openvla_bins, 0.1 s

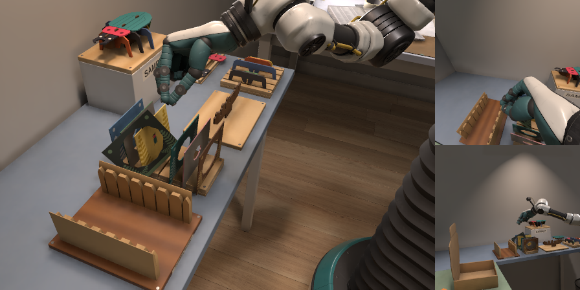R -74 -77 568, -35 94 6, -91 -35 22, 0, tips 15 42 124, 24 51 126, 6 51 125, -10 41 60, -22 40 55. Base. Camera 540, 4 -76 -65

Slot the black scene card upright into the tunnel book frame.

124 127 130 130 133 128 0 128 128 128 128 128 128 128 128 128 128 128 129 128 128 128 128 128 128
